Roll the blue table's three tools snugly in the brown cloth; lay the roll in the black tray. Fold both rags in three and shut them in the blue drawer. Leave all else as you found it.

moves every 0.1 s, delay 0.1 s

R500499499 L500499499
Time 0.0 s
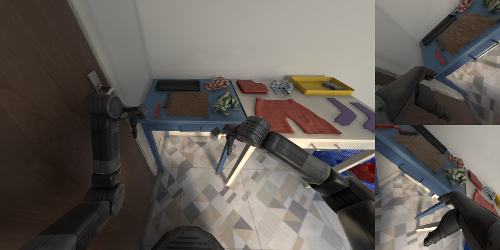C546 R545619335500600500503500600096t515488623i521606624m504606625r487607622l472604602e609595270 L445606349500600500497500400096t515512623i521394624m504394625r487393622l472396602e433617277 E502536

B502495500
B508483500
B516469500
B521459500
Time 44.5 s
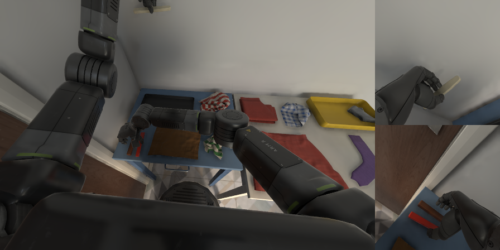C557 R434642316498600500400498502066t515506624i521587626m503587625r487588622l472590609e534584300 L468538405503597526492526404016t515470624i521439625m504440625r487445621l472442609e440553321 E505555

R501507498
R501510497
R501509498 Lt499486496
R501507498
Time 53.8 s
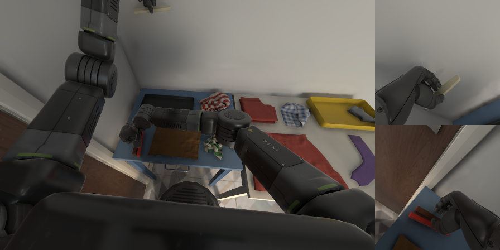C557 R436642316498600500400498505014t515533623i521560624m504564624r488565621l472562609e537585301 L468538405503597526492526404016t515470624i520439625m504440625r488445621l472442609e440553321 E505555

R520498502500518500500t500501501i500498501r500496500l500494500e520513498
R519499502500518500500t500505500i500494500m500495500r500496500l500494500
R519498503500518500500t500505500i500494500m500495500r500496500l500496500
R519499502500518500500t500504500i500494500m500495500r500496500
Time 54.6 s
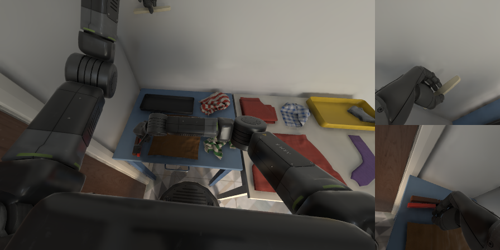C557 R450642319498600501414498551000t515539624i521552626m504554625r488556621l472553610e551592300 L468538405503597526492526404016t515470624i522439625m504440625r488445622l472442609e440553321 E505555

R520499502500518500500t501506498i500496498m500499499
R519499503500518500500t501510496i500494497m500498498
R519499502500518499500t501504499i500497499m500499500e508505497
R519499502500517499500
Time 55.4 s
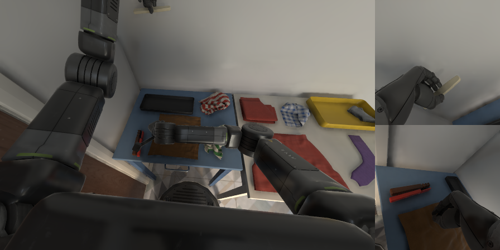C557 R465641321499600501447498585000t515542624i521552626m504551625r488551621l472553610e558598296 L468538405503597526492526404016t515470624i522439625m504440625r488445622l472442609e440553321 E505555

R518499503500517499500
R519499502500518499500e502503498
R519499502500518499500e503498501
R520499502501518500500e503498501
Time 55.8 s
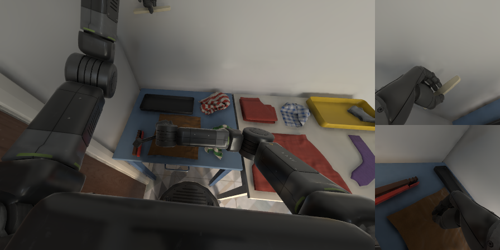C557 R472641323500600501469499595000t515542624i521552626m504551625r488551621l472553610e559601294 L468538405503597526492526404016t515470624i522439625m504440625r488445622l472442609e440553321 E505555

R519498503501517500500
R519499502500517500500
R518499502500517500500
R512503501500511499500
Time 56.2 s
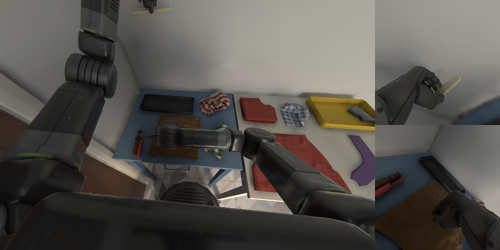C557 R479641324500600502492498600000t515542624i521552626m504551625r488551621l472553610e560601294 L468538405503597526492526404016t515470624i522439625m504440625r488445622l472442609e440553321 E505555

R505506500
R501508500
R500508499500500500500
hold
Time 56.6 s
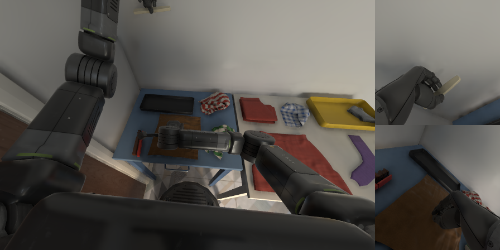C557 R482643325501600502502498600000t515542624i521552626m504551625r488551621l472553610e560603292 L468538405503597526492526404016t515470624i522439625m504440625r488445622l472442609e440553321 E505555

hold
hold
R494496498500493501500
R487493497500486501500t500500499i500500499m500502500r500503500l500503500
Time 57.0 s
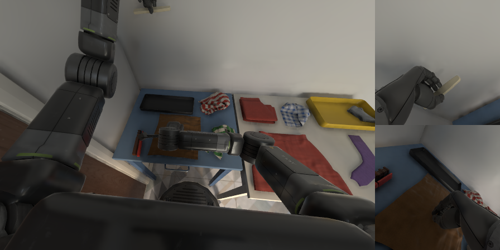C557 R482645325501600502502498600000t515542624i521552626m504551625r488551621l472553610e560603292 L468538405503597526492526404016t515470624i522439625m504440625r488445622l472442609e440553321 E505555

R483490496500482501500t500494500i500506500m500508500r500509500l501506500
R482490496500482500500t500490501i500509500m500511500r500511500l499510500e499489509
R483490496500482500500t500491501i500510500m500509500r500509500l499508500e499488509
R483491496500482500500l500506500e499489508
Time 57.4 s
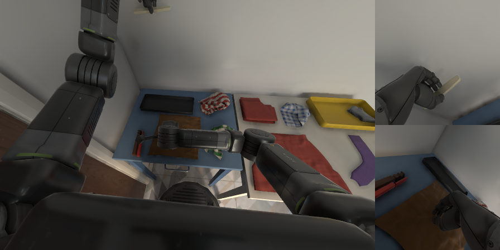C557 R476642324500600502482498598006t515536624i521557625m504558625r488559621l473559610e560601294 L468538405503597526492526404016t515470624i522439625m504440625r488445622l472442609e440553321 E505555

R484494496500482501500e500492506
R484497495500482501500
R486499495500482501500
R486500495500482500500
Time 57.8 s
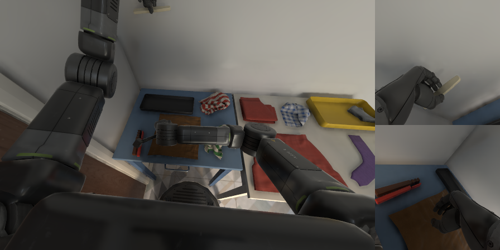C557 R469640322499600501458498591016t515531625i521563625m504563625r488563621l473565610e560597297 L468538405503597526492526404016t515470624i522439625m504440625r488445622l472442609e440553321 E505555

R486501495500481500500
R485500494500481500500
R485500495500482501500
R485500494500482501500
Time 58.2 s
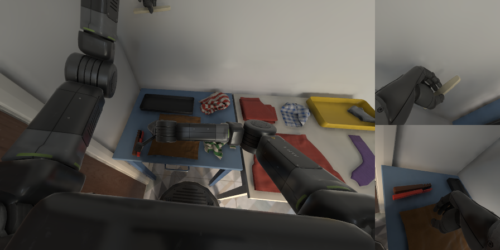C557 R463640321499600501437499577016t515531625i521563625m504563625r488563621l473565610e559595298 L468538405503597526492526404016t515470624i522439625m504440625r488445622l472442609e440553321 E505555

R485500495500482501500e495490506
R485499495500482500500e493488507
R485500495500482500500e492489506
R485500494500482501500e491491505
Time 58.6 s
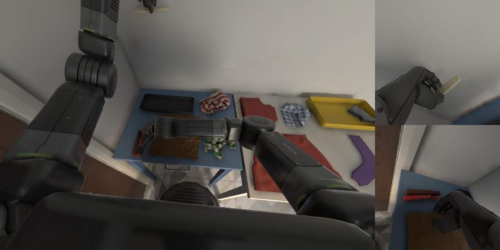C557 R457641319499600501420498560016t515531625i521563625m504563625r488563621l473565610e557591300 L468538405503597526492526404016t515470624i522439625m504440625r488445622l472442609e440553321 E505555

R485500494500482501500
R486500495501482500500
R486500495501482500500
R485499495500482501500e486498499
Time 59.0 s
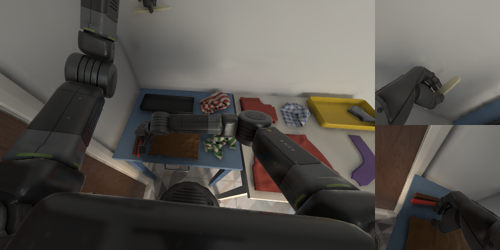C557 R451641317498600501408498538016t515531625i521563625m504563625r488563621l473565610e553587302 L468538405503597526492526404016t515470624i522439625m504440625r488445622l472442609e440553321 E505555

R485499495500482501500e485504496
R485500494500482500500e483503496
R486501494500482500500
R486500495500483500500
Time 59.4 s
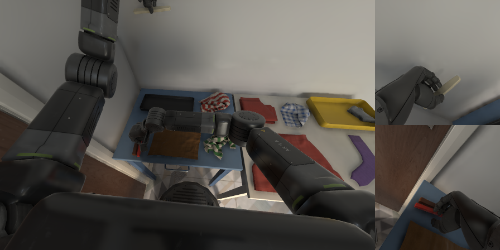C557 R445642315498600500401498515016t515531625i521563625m504563625r488563621l473565610e547588302 L468538405503597526492526404016t515470624i522439625m504440625r488445622l472442609e440553321 E505555

R491499497500489501500 Lt501486496r499501499
hold
R501499499500499500500
hold
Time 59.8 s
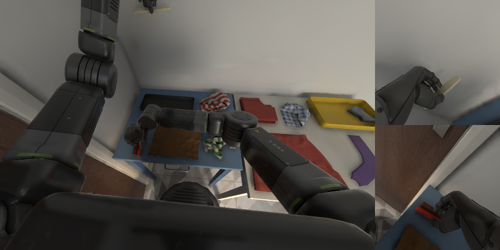C557 R441642314498600500400498499016t515531625i521563625m504563625r488563621l473565610e542587301 L468538405503597526492526404016t515470624i522439625m504440625r487445621l472442609e440553321 E505555

hold
hold
R505503499
R509507498
R509506498
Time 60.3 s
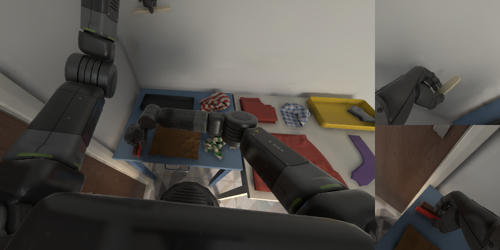C557 R441642314498600500400498498016t515531625i521563625m504563625r488563621l473565610e542587301 L468538405503597526492526404016t515470624i522439625m504440625r487445621l472442609e440553321 E505555

hold
hold
hold
R501499500
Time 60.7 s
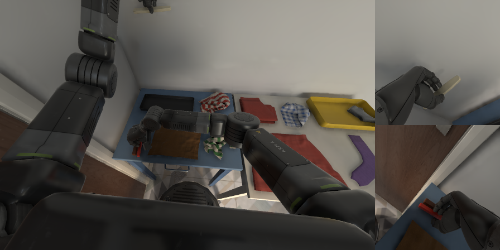C557 R443644314498600500400498498016t515531625i521563625m504563625r488563621l473565610e544588301 L468538405503597526492526404016t515470624i522439625m504440625r487445621l472442609e440553321 E505555

R501501500
R501502500
R500503499
R500503499
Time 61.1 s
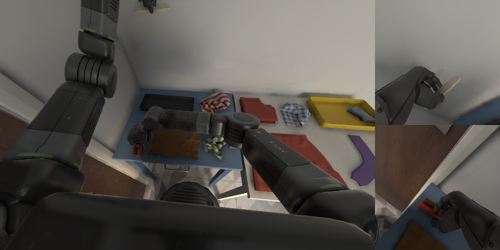C557 R443645314498600500400498498016t515531625i521563625m504563625r488563621l473565610e544588301 L468538405503597526492526404016t515470624i522439625m504440625r487445621l472442609e440553321 E505555

hold
R501499499
Ri499500500
Rm500501501
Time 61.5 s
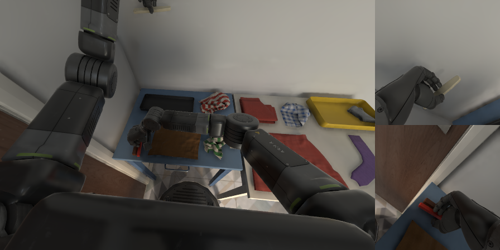C557 R443645314498600500400498498016t515531625i521563625m504562625r488563621l473565610e543589301 L468538405503597526492526404016t515470624i522439625m504440625r487445621l472442609e440553321 E505555

hold
hold
hold
R500499499t500499500i500501500m500502501r500501500l500501500 Lt500486496i499508497
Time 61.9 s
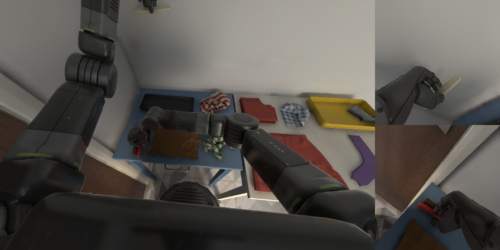C557 R443645314498600500400498498016t515531625i521563625m504562625r488563621l473565610e543589301 L468538405503597526492526404016t515470624i522439625m504440625r487445621l472442609e440553321 E505555

R498499499t500497500i501502500m500504501r500503500l500503500
R496499499m500505501r500502500
R496499498
R496499498i500501500
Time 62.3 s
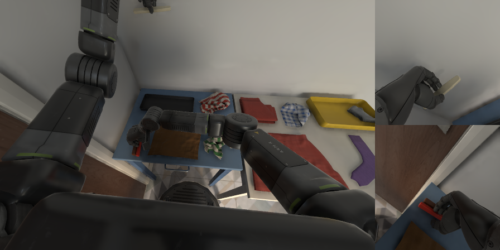C557 R442645314498600500400498498021t515529625i521565625m504566626r488566621l472568610e542589300 L468538405503597526492526404016t515470624i521439625m504440625r487445621l472442609e440553321 E505555

R497499499
R497499499
R497499499
Rm500501500
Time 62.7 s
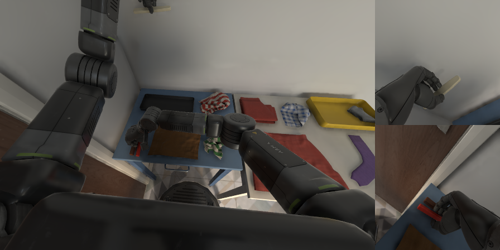C557 R440645314498600500400498498022t515528624i521565625m504566626r488566621l472568610e541589300 L468538405503597526492526404016t515470624i521439625m504440625r487445621l472442609e440553321 E505555

R499499498
Rm499500500
hold
hold
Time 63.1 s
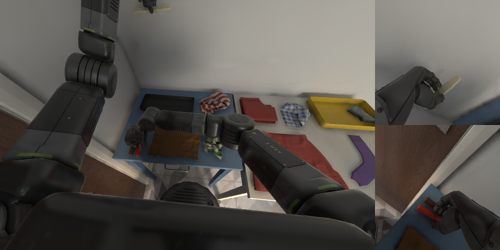C557 R440645314498600500400498498022t515528624i521565625m503566625r488566621l472568610e540589300 L468538405503597526492526404016t515470624i521439625m504440625r487445621l472442609e440553321 E505555

R501500499 Lt499486496m501506497r501501500
R501501500m501500500
R501503500
R501504499m501500500
R501498499
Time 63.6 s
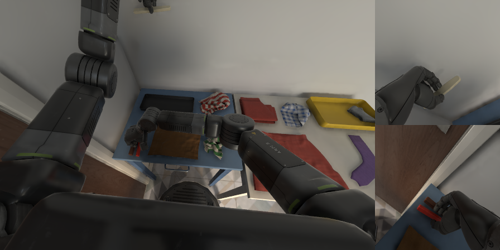C557 R440646314498600500400498498022t515528624i521565625m504565625r488566621l472568610e540589300 L468538405503597526492526404016t515470624i521439625m505440625r488445622l472442609e440553321 E505555

hold
R501497499
hold
hold
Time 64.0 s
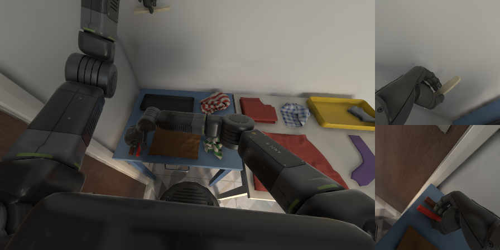C557 R440646314498600500400498498022t515528624i521565625m504565625r488566621l472568610e540589300 L468538405503597525492526404016t515470624i521439625m505440625r488445622l472442609e440553321 E505555

Rm499500500
R500499499
R499499499
R498499499
R498499499
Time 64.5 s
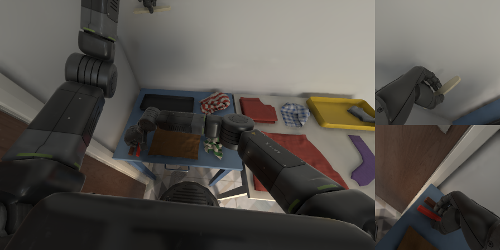C557 R439646314498600500400498498022t515528624i521565625m504565625r488566621l472568610e540589300 L468538405503597526492526404016t515470624i521439625m505440625r488445622l472442609e440553321 E505555

R498499499m501500500
R498500499
Rm501501501
R502500499m500502501
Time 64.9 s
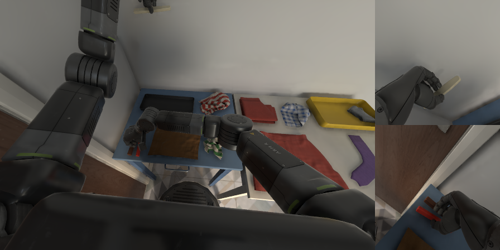C557 R438646314498600500400498498021t515528624i521565625m504564624r488566621l472568610e539589299 L468538405503597526492526404016t515470624i521439625m505440625r488445622l472442609e440553321 E505555

R504501499
R505502499
R505502499 Lt500486496i499507498m500505498
hold
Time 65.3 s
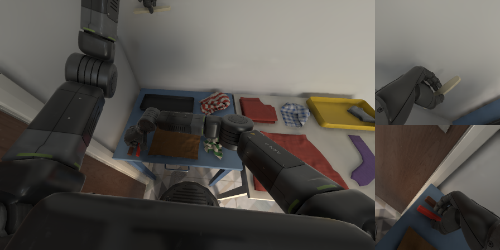C557 R439646314498600500400498498022t515528624i521565625m504565625r488566621l472568610e539589299 L468538405503597526492526404016t515470624i521439625m505440625r488445622l472442609e440553321 E505555

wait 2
Rm499502501
R500501499
R500502499
R501504499
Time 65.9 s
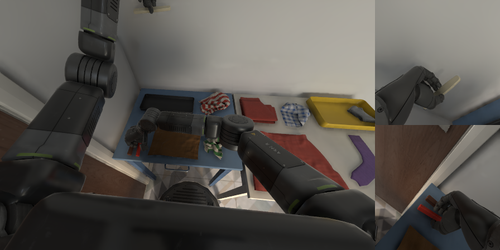C557 R439647314498600500400498498022t515528624i521565625m504565625r488566621l472568610e540589299 L468538405503597526492526404016t515470624i520439625m505440625r488445621l472442609e440553321 E505555

R501499499
Rm500503501
hold
hold
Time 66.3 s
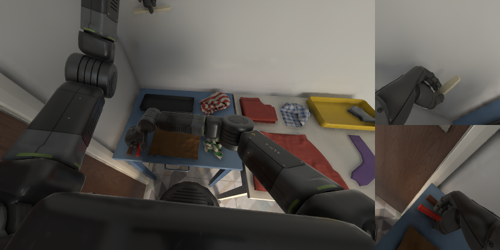C557 R439647314498600500400498498022t515528624i521565625m504566626r488566621l472568610e540590299 L468538405503597526492526404016t515470624i520439625m505440625r488445621l472442609e440553321 E505555

Rm500501500
hold
Rt500495500i500505500m501505500r500505500l500505500
Rm501506500
R500498500
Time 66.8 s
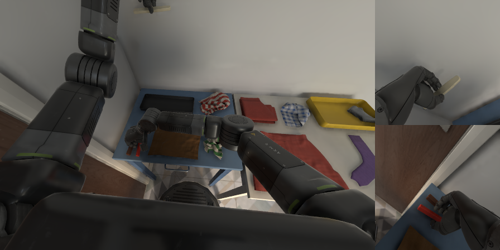C557 R440647314498600500400498498028t515526625i521568625m504569625r488568621l472571610e540589299 L468538405503597526492526404016t515470624i520439625m505440625r488445621l472442609e440553321 E505555

R499498499m500501500
R499498499
R499499499m499499500
hold
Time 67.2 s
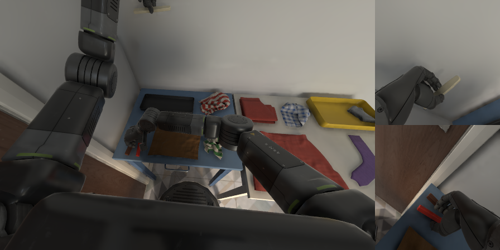C557 R439646314498600500400498498032t515524624i521570625m504571625r488571621l472573610e539589299 L468538405503597526492526404016t515470624i520439625m505440625r488445621l472442609e440553321 E505555

R499499499
R500499499t501501500r500498500l500498500
R501499499t501506499i500498500m500499500
R503500499t501510498i499496499m500498499
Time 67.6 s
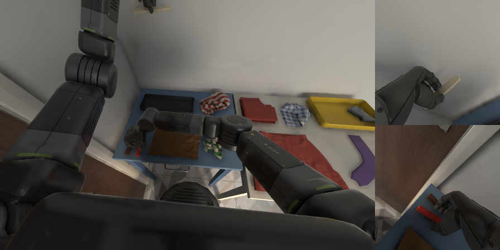C557 R439647314498600500400498498031t515524624i521570625m504570625r488569621l472572610e539589299 L468538405503597526492526404016t515470624i520439625m505440625r488445621l472442609e440553321 E505555

R503500499t501513497i499494499m500496499
R503499499i500495499
Rt499493502i500501501m500500501
hold
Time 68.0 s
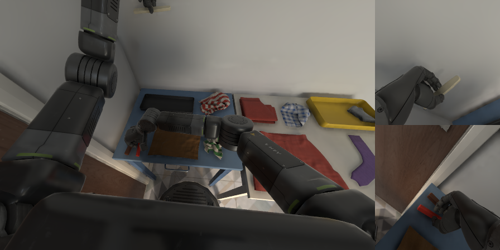C557 R439647314498600500400498498014t516537622i521564624m504567624r488569621l472571610e539590299 L468538405503597526492526404016t515470624i520439625m505440625r488445621l472442609e440553321 E505555

R501499499i500503501
hold
hold
R501500499
R501502499
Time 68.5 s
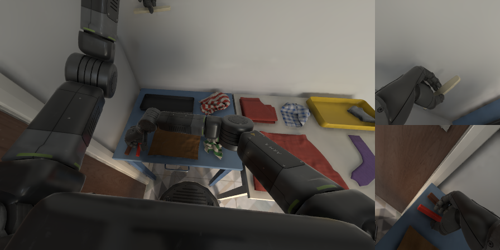C557 R439647314498600500400498498026t515526625i521568625m504568625r488569621l472571610e540590299 L468538405503597526492526404016t515470624i520439625m505440625r488445621l472442609e440553321 E505555

R501503499
R500503499
R501499499
hold
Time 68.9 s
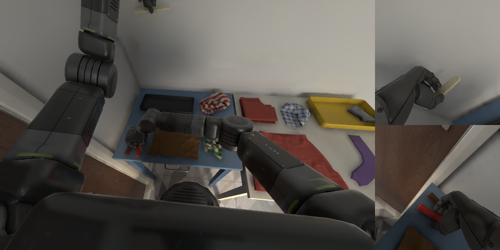C557 R439648314497600500400497498026t515526625i521568625m504567625r488569621l472571610e539590299 L468538405503597526492526404016t515470624i520439625m505440625r488445621l472442609e440553321 E505555

Rm501501500
hold
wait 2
Rt500504500i500496500m500498501r500497500l500497500
Rt500505500i500495500m500496500r500495500l500495500
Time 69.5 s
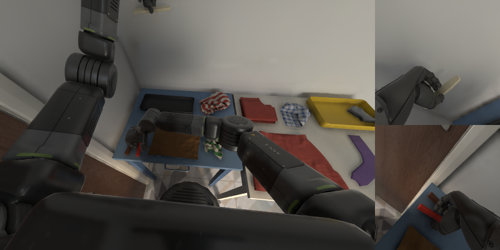C557 R440648314498600500400498498026t515526625i521568625m504568625r488568621l472571610e540590299 L468538405503597526492526404016t515470624i520439625m505440625r488445621l472442609e440553321 E505555

Rt500501500i500498500m500498500l500495500
Rt501505498i500497499m500499499
Rt501510497i500495498m500498499
Rt500501500i500499500m499500500
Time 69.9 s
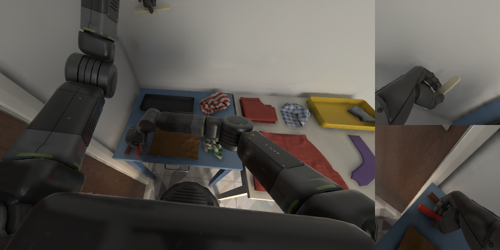C557 R440648314498600500400498498016t515532624i521563625m505565625r488564621l472565610e540590299 L468538405503597526492526404016t515470624i520439625m505440625r488445621l472442609e440553321 E505555

R502499499t500502500i500499500m500499500
R502500499t501506498i500497499m500498499r500498500l500498500
R501502499t501509497i500495498m500497499r500499500l500500499
R500502499t499494502i500502501m500500501l500501500
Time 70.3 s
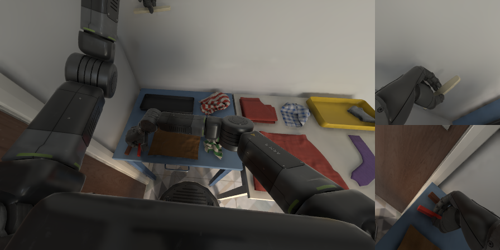C557 R440648314498600500400498498011t516536623i521561624m504563624r488563621l472565610e540590299 L468538405503597526492526404016t515470624i520439625m505440625r488445621l472442609e440553321 E505555

R501502498t499492502i500503501r500501500
R501499499t499492502i500503501
Rt500497500
Rt500501500i500500501
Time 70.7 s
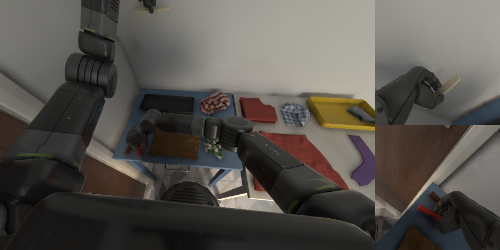C557 R440648314498600500400498498019t515529625i521563625m504563625r488564621l472566610e540591299 L468538405503597526492526404016t515470624i520439625m505440625r488445621l472442609e440553321 E505555

Ri500499500
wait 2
Rt500503500i500496500m500497500r500497500l500496500
Rt500505500i500495500m500495500r500495500l500494500
Rt500505500i500495500m500495500l501494500
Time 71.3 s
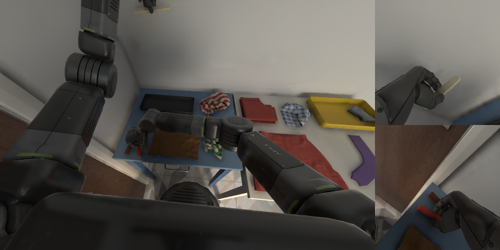C557 R440648314498600500400498498013t515532624i521560626m504562625r488562622l472563610e540590299 L468538405503597526492526404016t515470624i520439625m505440625r488445621l472442609e440553321 E505555

Rt500505500i500494500m500495500r500495500l501494500
Rt500502499i500499499m500499499r500494500l500495500
Rt501507498i500497499m500499499r500499500
Rt501513496i500495498m500499499r500499499
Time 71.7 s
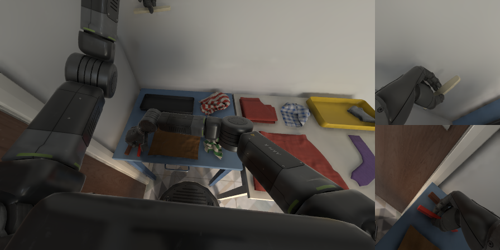C557 R440648314498600500400498498009t515533625i521558626m504558625r487557622l472556610e540590299 L468538405503597526492526404016t515470624i520439625m505440625r488445621l472442609e440553321 E505555

Rt501515495i500493497m500497499r500499499
Rt500513496i499492497
Rt500513496i499491497m500496499r500499500l500498500
hold
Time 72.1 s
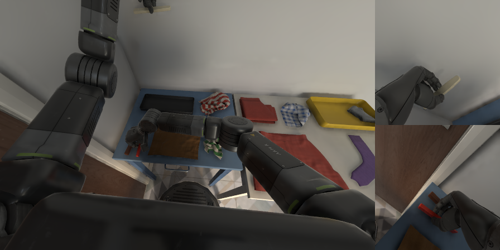C557 R440648314498600500400498498007t516536624i521558626m504558625r487557622l472555610e540590299 L468538405503597526492526404016t515470624i520439625m505440625r488445621l472442609e440553321 E505555

Rm500496498
hold
hold
R502494499
